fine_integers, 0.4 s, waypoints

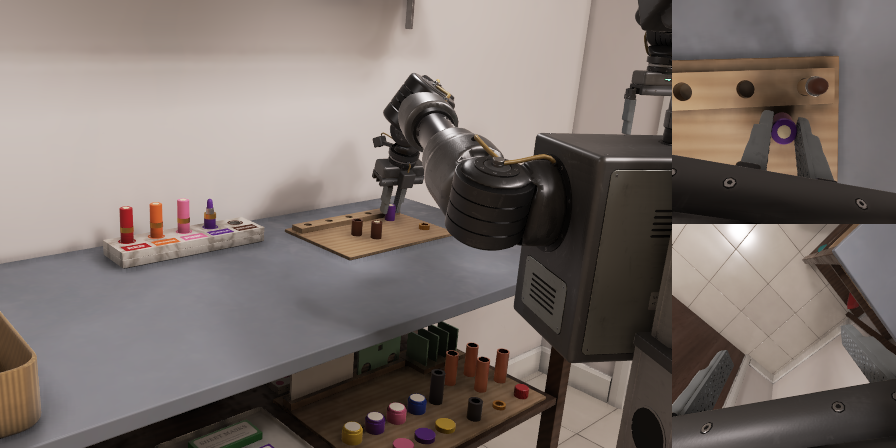R 572 -312 263, 0 0 -100, 0 100 0, 110. L 754 205 39, 28 8 -96, 26 -97 0, 23. Base. Camera -761 623 460, 94 -18 -29, -17 -98 5
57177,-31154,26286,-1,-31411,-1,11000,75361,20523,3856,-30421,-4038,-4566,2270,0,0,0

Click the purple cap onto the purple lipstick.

57178,-31154,26286,0,-31412,-1,11000,74113,24626,8120,-30306,-4439,-4563,33,3,0,2
